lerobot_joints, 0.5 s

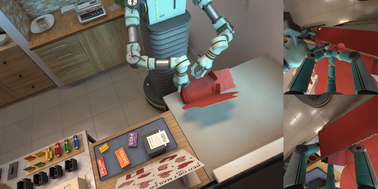R joints 67 23 -78 89 105 -111 74, 518 -98 873, 0 0 -100, 90 43 0, 35, tips 0 -25 146, 24 14 146, -21 11 146. L joints 50 20 -46 95 102 -103 22, 520 -1 946, 5 -57 -82, -41 73 -54, 0, tips 0 11 142, 5 1 141, -5 1 142. Torso joints 424. Base. Camera 1108 -426 1802, -57 6 -82, 32 93 -16
{"right_j1.pos": 66.7, "right_j2.pos": 23.2, "right_j3.pos": -78.4, "right_j4.pos": 88.6, "right_j5.pos": 104.5, "right_j6.pos": -111.1, "right_j7.pos": 73.6, "right_grip.pos": 25, "right_thumb_x.pos": 0.0, "right_thumb_y.pos": -25.3, "right_thumb_z.pos": 145.6, "right_index_x.pos": 24.1, "right_index_y.pos": 13.8, "right_index_z.pos": 146.1, "right_middle_x.pos": -20.7, "right_middle_y.pos": 11.4, "right_middle_z.pos": 145.5, "left_j1.pos": 49.9, "left_j2.pos": 20.0, "left_j3.pos": -45.8, "left_j4.pos": 95.4, "left_j5.pos": 101.8, "left_j6.pos": -103.0, "left_j7.pos": 22.0, "left_grip.pos": 0, "left_thumb_x.pos": 0.0, "left_thumb_y.pos": 10.6, "left_thumb_z.pos": 142.4, "left_index_x.pos": 5.4, "left_index_y.pos": 1.0, "left_index_z.pos": 141.4, "left_middle_x.pos": -4.7, "left_middle_y.pos": 1.2, "left_middle_z.pos": 141.8, "t1.pos": 424.3, "forward.pos": 0.0, "left.pos": 0.0, "turn_left.pos": 0.0}

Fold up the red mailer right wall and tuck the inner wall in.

{"right_j1.pos": 69.5, "right_j2.pos": 23.5, "right_j3.pos": -79.0, "right_j4.pos": 90.1, "right_j5.pos": 108.1, "right_j6.pos": -112.8, "right_j7.pos": 75.8, "right_grip.pos": 24, "right_thumb_x.pos": 0.0, "right_thumb_y.pos": -25.9, "right_thumb_z.pos": 146.4, "right_index_x.pos": 22.7, "right_index_y.pos": 13.7, "right_index_z.pos": 145.8, "right_middle_x.pos": -21.0, "right_middle_y.pos": 11.7, "right_middle_z.pos": 146.1, "left_j1.pos": 49.9, "left_j2.pos": 20.1, "left_j3.pos": -45.8, "left_j4.pos": 95.4, "left_j5.pos": 101.8, "left_j6.pos": -103.0, "left_j7.pos": 22.0, "left_grip.pos": 6, "left_thumb_x.pos": 0.0, "left_thumb_y.pos": 18.1, "left_thumb_z.pos": 144.7, "left_index_x.pos": 9.7, "left_index_y.pos": -2.2, "left_index_z.pos": 143.8, "left_middle_x.pos": -9.0, "left_middle_y.pos": -1.9, "left_middle_z.pos": 144.1, "t1.pos": 424.3, "forward.pos": -0.1, "left.pos": 0.1, "turn_left.pos": 0.0}
